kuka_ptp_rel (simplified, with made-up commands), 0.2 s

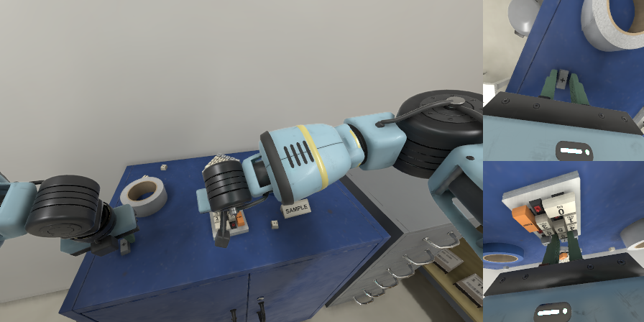R joints 128 13 -108 109 -117 71 -86, 512 12 42, 52 9 -85, -15 99 1, 16. L joints 135 53 -118 130 74 -76 101, 441 251 22, 26 11 -96, 39 -92 0, 25. Torso joints 415. Base. Camera 194 -9 435, 78 -8 -62, -11 -99 0

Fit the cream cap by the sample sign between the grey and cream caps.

R: PTP_REL {A1 0.55, A2 0.12, A3 0.52, A4 0.11, A5 1.09, A6 0.36, A7 -0.54}
R: GRIP(31.3)
L: PTP_REL {A1 -0.01, A2 0.10, A3 -0.04, A4 0.38, A5 -0.29, A6 -0.08, A7 0.35}
L: GRIP(14.5)
